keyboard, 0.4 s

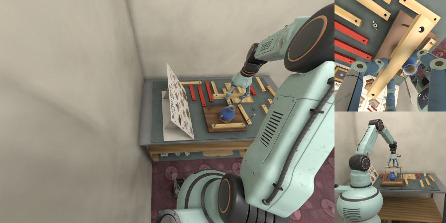R 389 541 471, 1 100 -2, 5 -2 -100, 57, tips 0 -13 146, 41 25 147, -41 25 147. Base. Camera 737, 0 84 54, 100 0 0

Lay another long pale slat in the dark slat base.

> f22 x15
